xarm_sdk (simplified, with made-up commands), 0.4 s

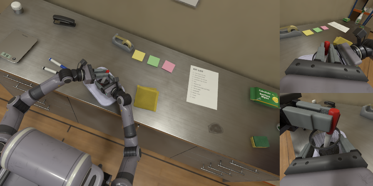R 602 47 76, 49 80 -35, 85 -53 -1, 79. L 612 40 146, 61 -74 -27, -77 -64 2, 17. Camera 87 -186 1089, 46 0 -89, 32 -93 16
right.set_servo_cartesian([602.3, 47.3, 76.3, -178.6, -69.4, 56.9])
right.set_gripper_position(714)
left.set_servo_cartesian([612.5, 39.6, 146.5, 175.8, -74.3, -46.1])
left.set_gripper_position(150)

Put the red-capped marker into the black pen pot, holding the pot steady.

right.set_servo_cartesian([602.6, 47.5, 75.4, -178.7, -69.3, 57.1])
right.set_gripper_position(672)
left.set_servo_cartesian([612.6, 40.6, 133.5, 175.5, -74.3, -45.9])
left.set_gripper_position(322)
